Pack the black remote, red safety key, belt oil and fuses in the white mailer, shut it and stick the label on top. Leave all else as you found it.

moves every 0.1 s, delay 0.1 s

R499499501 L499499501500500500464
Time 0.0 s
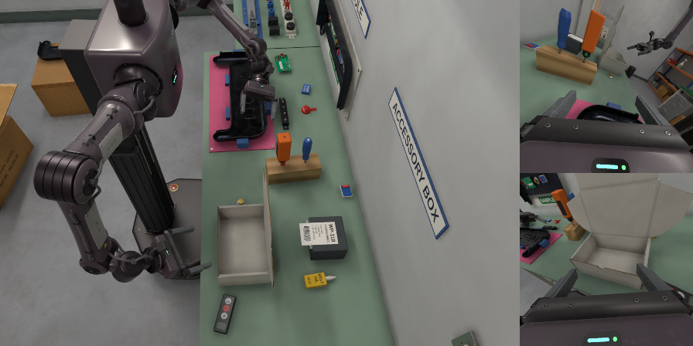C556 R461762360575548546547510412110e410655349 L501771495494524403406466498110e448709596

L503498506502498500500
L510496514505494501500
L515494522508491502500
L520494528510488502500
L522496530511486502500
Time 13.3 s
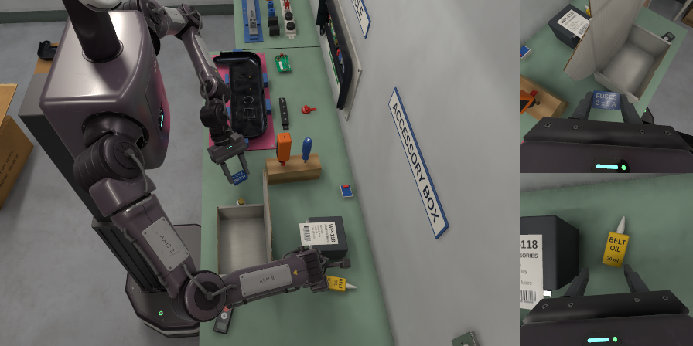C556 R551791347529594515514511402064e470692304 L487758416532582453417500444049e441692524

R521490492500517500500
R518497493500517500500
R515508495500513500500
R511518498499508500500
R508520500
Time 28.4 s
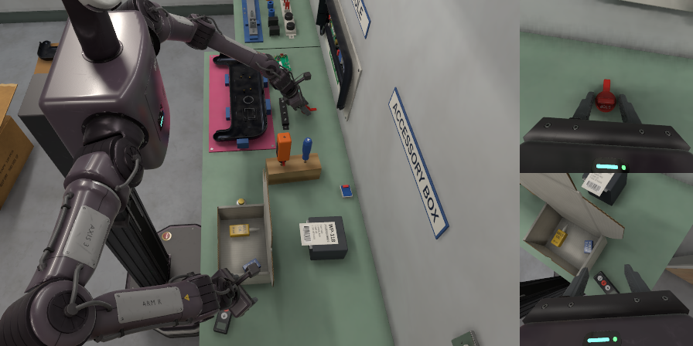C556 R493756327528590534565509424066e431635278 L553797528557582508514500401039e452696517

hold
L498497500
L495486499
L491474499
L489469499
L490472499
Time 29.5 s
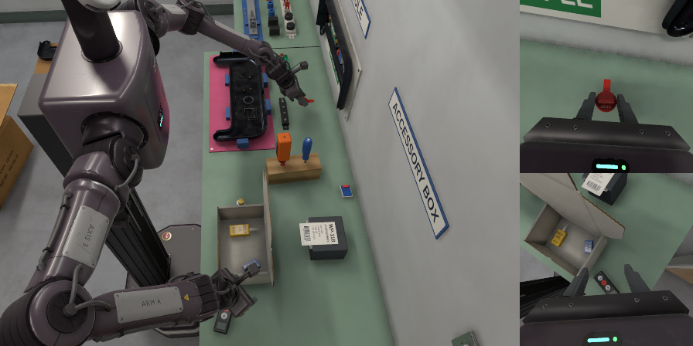C556 R493756327528590534565509424066e431635278 L549784528557582508514500401039e444688526

L492480487500498500500
L488473480501498500500
L486470475500498500500
L484468472500498500500
L485467472500498500500
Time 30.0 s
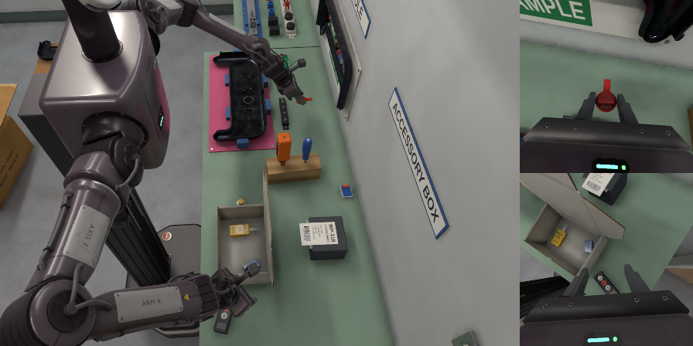C556 R492756327528590534565509424066e431635278 L545773520556582510517501401039e439682530

L485469472499497500500
L486471473499497501500
L488476478500497500500
L491482485
L494490493500499500500
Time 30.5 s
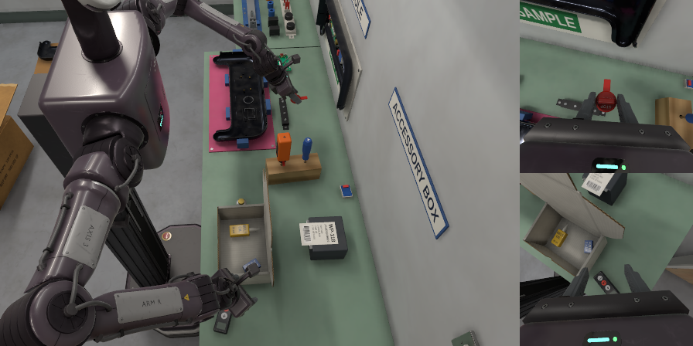C556 R493756327528590534565509424066e431635278 L537757505556582513522500403039e435676534

L498496498500499500500
hold
hold
hold
B495496500
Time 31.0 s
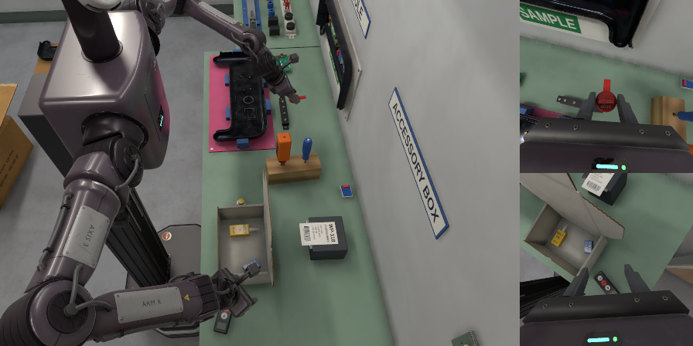C556 R493756327528590534565509424066e431635278 L536755503556582514524500403039e435675534

B485488500
L497498499 B475479500
B466471500
B460465500
B455462500
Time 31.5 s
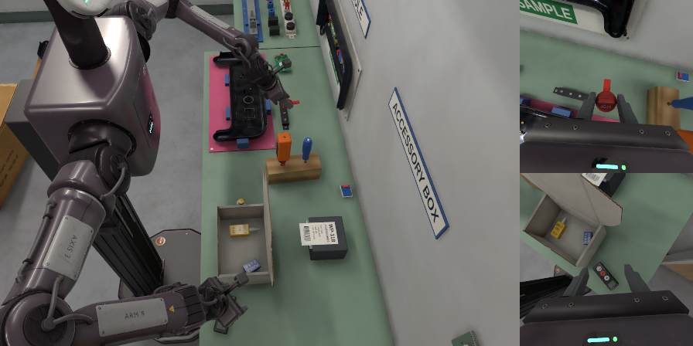C556 R484755319527590534565509424066e422634270 L528755495556582513523500403039e425675526

B453460500
B454461500
B457463500
B462468500
B470474500
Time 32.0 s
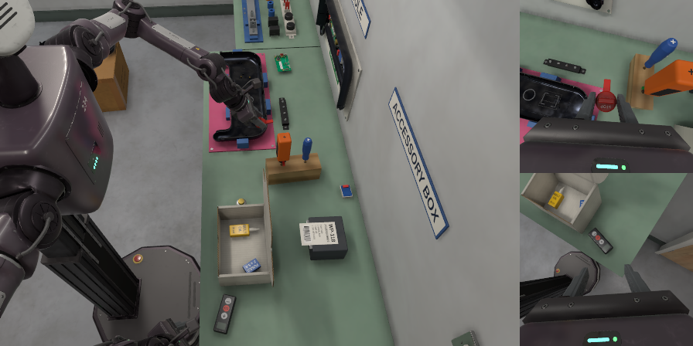C556 R460756295528590535565509424066e399635247 L503755471556582514524501403039e402675503

B478481500
B488490500
hold
hold
hold
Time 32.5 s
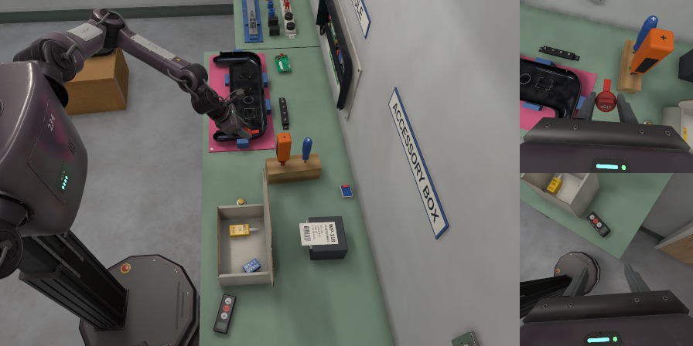C556 R449756285528590535565509424066e389635237 L493754461556582514524501403039e392675493

hold
hold
hold
hold
hold
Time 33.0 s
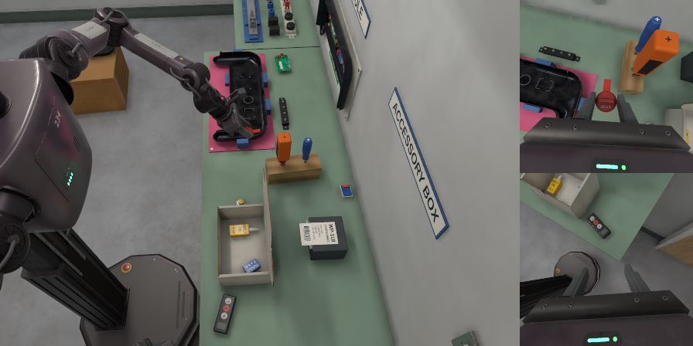C556 R450756286528590534565509424066e389635238 L494755462556582514524500403039e392675494

hold
hold
R507507509500496499500 L497500494500505500500
R515515519501491498500 L495499486500510500500
R521521526501487498500 L495499481500513500500
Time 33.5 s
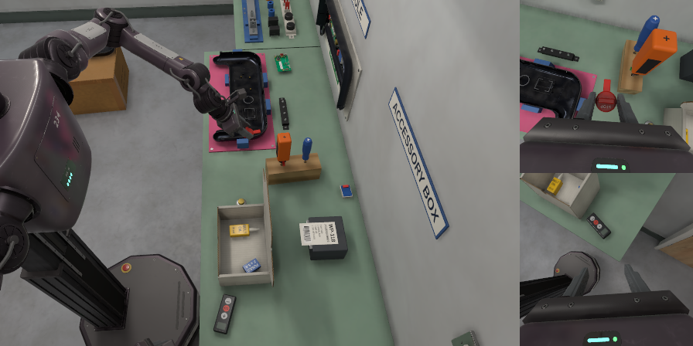C556 R452757288527590535567509426066e390637237 L494755461556582512521500402039e392675493

R526525530500484497500 L495500479500516500500
R527527534500482497500 L496500479500517500500
R526527535500482497500 L496499481499518500500
R525527535500483496500 L495498483499518500500
R524528535501483495500 L495499484500517500500
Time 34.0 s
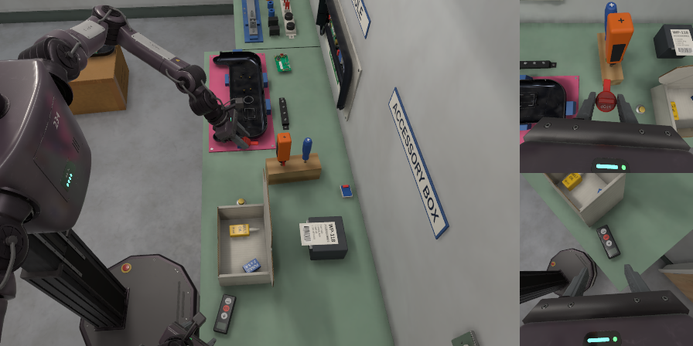C556 R466771304519588543586506450066e402665239 L492755450557582495491500400039e391673494

R522530534501483496500 L495499484500517500500
R521531531501484497500 L495499483499518501500
R515531525501489498500 L495499483499518501500
R507529520 L495498482499517500500
R503524515500499499500 L494498480500517500500
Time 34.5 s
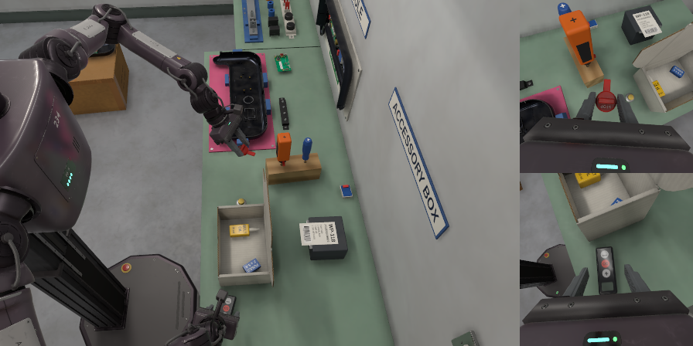C556 R478788322511586550597501477066e417688252 L490755441551582476459499409039e392673494

R500518510 L493498479500517500500
R500509504 L494498482500514499500
R499503501 L496498487500510499500
L498499493
L499499498500502500500
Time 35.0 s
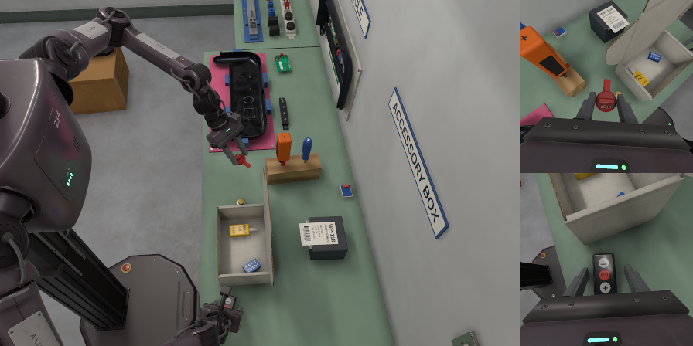C556 R479796327511586550597500478066e419693258 L488754432544582463435500424039e394675493

hold
hold
hold
hold
R499499498 L499499499
L499499498
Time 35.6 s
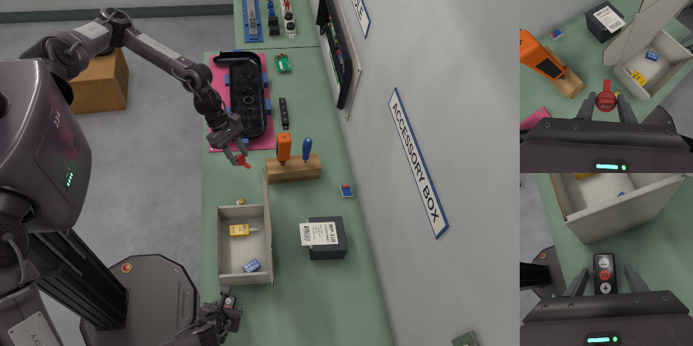C556 R479796327511586550597500477066e419693258 L488754431543582462434500425039e395675493

R499499498
hold
hold
hold
R499501502
R499502504500501500471
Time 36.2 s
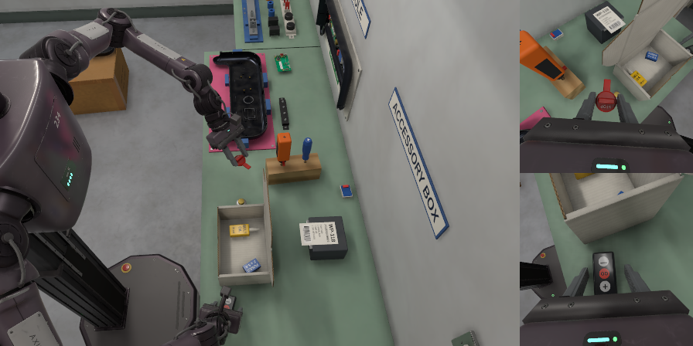C556 R479796326511586550597500477066e419693258 L488754431543582462434500425039e395675493

hold
R499499501
hold
hold
R499500500
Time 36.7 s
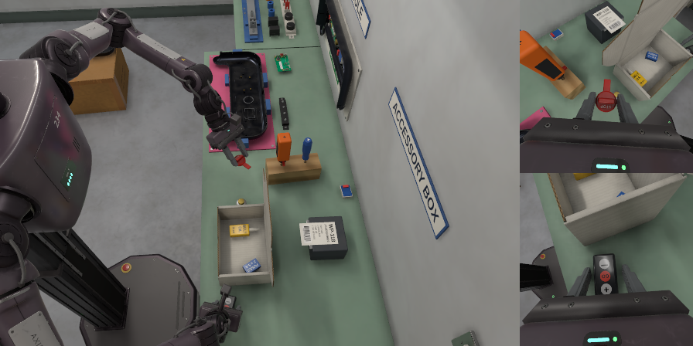C556 R479797327512586550597500477050e419694258 L488754431543582462434500425039e395675493

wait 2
R499498499
R498486496
R497473493
R497469491
R497472492
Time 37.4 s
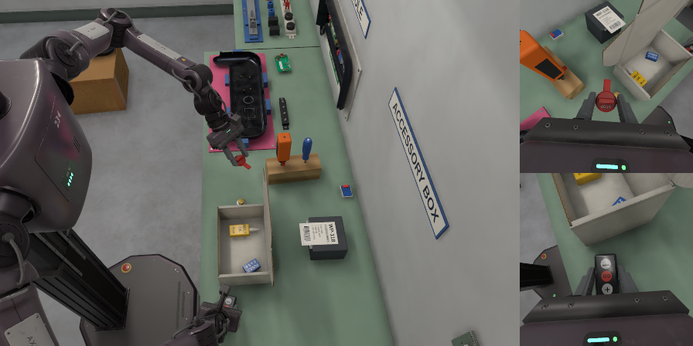C556 R478791326512586550597500476042e418690255 L488754431543582462434500425039e395675493

R498483496 L498499500
hold
R500499500
hold
R499498500
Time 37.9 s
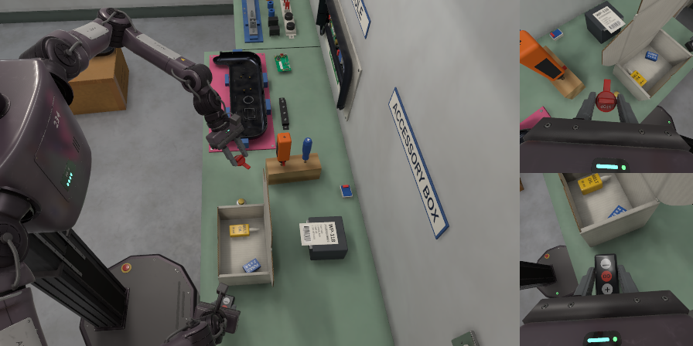C556 R478784324512586550597500477042e417686251 L487754431543582462434500425039e395675493

R499490501499504500500
R500481502499510500500
R502477506499515500500
R502477511500517499500
R504477517500518499500
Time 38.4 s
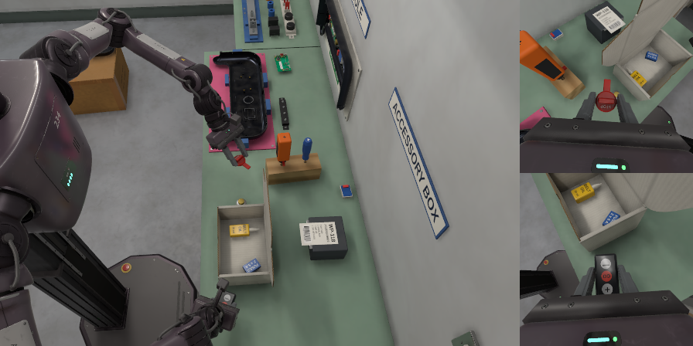C556 R479777325518587547593500464042e414683249 L487754431543582462434500425039e395675493

R504477522500518499500
R505477530500518498500
R506478535500518498500
R509481539500518499500
R511485541500519500500
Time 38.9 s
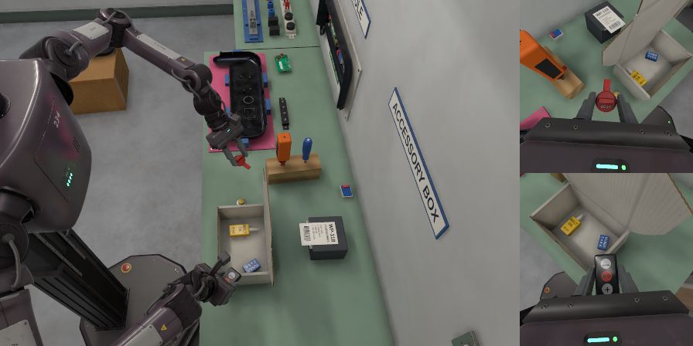C556 R482765339535586538575498434042e415687251 L487754431543582462434500425039e395675493

R513491540499519500500
R514496537499518501500
R514502533500518501500
R514507530500518501500
R513513525500518500500
